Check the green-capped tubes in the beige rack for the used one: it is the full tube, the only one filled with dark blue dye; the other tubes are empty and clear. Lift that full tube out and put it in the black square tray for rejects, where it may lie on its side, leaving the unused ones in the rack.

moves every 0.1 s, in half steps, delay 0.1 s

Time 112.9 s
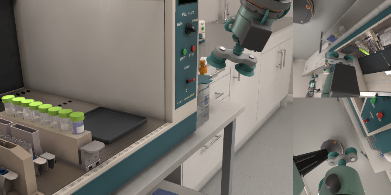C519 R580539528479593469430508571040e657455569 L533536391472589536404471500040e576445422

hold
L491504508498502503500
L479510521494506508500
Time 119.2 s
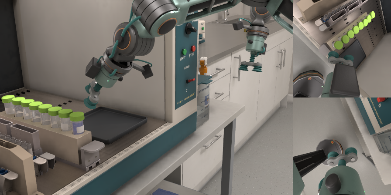C519 R580574528478593469430508571040e657489569 L465568455445578530500465594040e561506459

L490510510481532485500
L490508510481532485500
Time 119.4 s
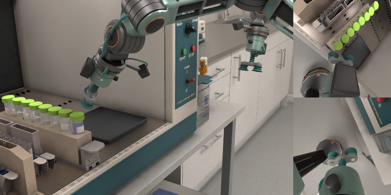C519 R580574528479593469430508571040e657489569 L463569456453583530509471595040e557508456

L488508509481532485500
L488510509481530485500
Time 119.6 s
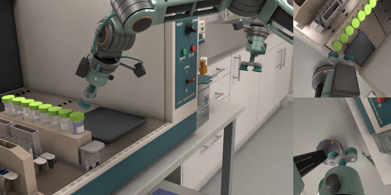C519 R580574528478593469430508571040e657489569 L462570457461587528519477596040e553511452

L489510512481532485500
L489512512481532485500
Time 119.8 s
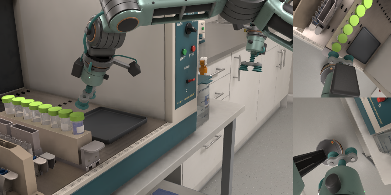C519 R580574528478593469430508571040e657489569 L461571458469591526529483594040e549515446

L489512512481532485500e449560418
L487510510481532488500e454570422
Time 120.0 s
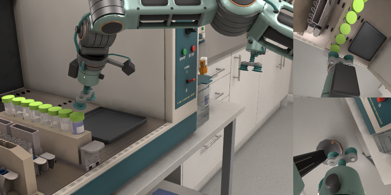C519 R580574528478592469430508571040e657489569 L460573459477595522539488591040e543521438

R500500500 L487504508483530489500e464572445
L489502504486524489500e480552477
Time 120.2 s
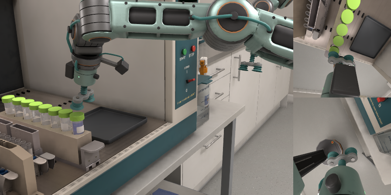C519 R580574528479593469430508571040e657489569 L458574460483597518548493587040e539529432

L495502506490518490500e490534497
L501502506494510495500
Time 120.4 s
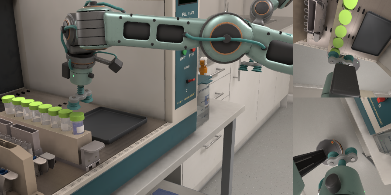C519 R580574528479593469430508571040e657489569 L458574460488598515554493584040e538532431

L500502503
hold
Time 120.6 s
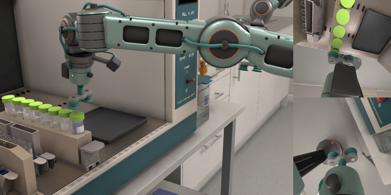C519 R580574528479593469430508571040e657489569 L458574460489598514555494583040e538533431

hold
L502500501500500500460
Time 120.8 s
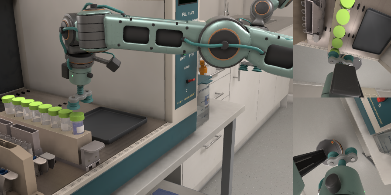C519 R580574528479593469430508571040e657489569 L458574460488598514555494583040e538533431

L504502501
L506506499
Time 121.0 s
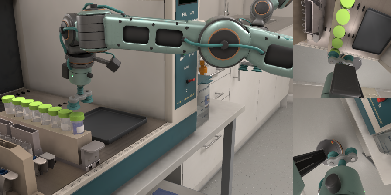C519 R580574528479593469430508571040e657489569 L458574460489598514555494583040e538533431

L507510498
L508510499
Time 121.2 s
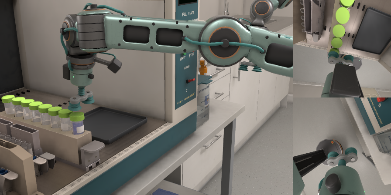C519 R580574528479593469430508571040e657489569 L459575460488598514555495583000e538533431

L508508499
L506508499
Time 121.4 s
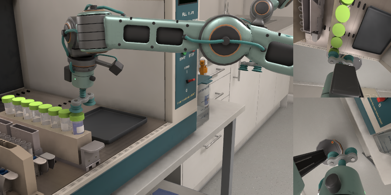C519 R580574528479593469430508571040e657489569 L459576460488598514555495583000e538532432

L503510500
L500512500
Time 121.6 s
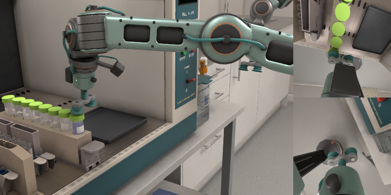C519 R580574528479593469430508571040e657489569 L460577460488598514555495583000e538532432

L500512500
L500512500
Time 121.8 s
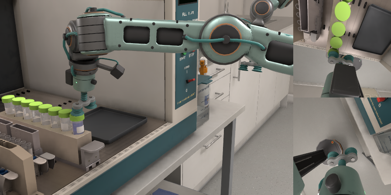C519 R580574528479593469430508571040e657489569 L459579460488598514555494583000e538533432

L501512498
L502498501
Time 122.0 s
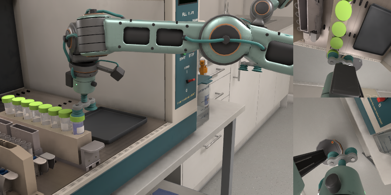C519 R580574528478593469430508571040e657489569 L460579460488598513555496583000e538533432

hold
hold
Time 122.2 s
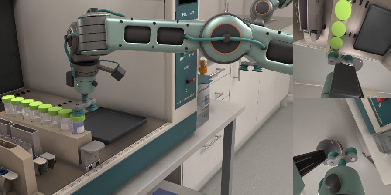C519 R580574528479593469430508571040e657489569 L460579460488599512555497583000e538532433

hold
hold
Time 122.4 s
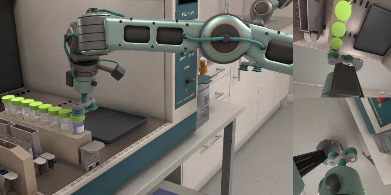C519 R580574528479593469430508571040e657490569 L460579460488599512555497583000e538532433

hold
L500492500
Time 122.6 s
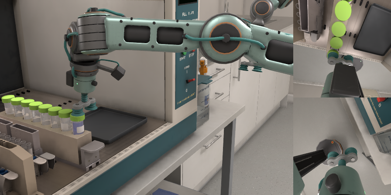C519 R580574528479593469430508571040e657489569 L460579460488599512555497583000e538532433

L500482500
L503464500
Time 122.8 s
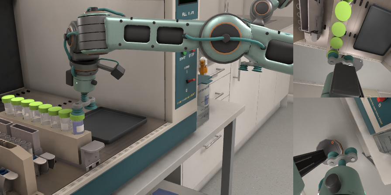C519 R580574528479593469430508571040e657489569 L459578460488599512555497583000e538532433

L503448500
L504436498
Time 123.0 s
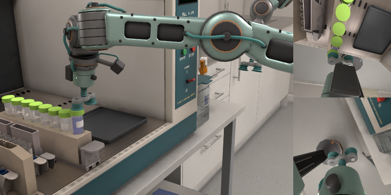C519 R580574528479593469430508571040e657489569 L460572460488599512555497583000e539529432

L507434498
L510444500
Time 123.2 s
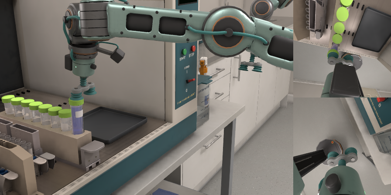C519 R580574528479593469430508571040e657489569 L460565460488598512555497583000e540526431

L515458507
L524476521e509478504
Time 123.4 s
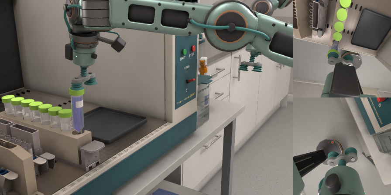C519 R580574528479593469430508571040e657489569 L461561460487598512555497583000e541524432

L532492537
L534514548509492502500
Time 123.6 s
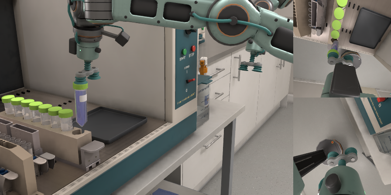C519 R580574528479593469430508571040e657489569 L464560464487598512555497584000e542521434

L535528557514484505500e534456561
L531538551520476507500e553448588
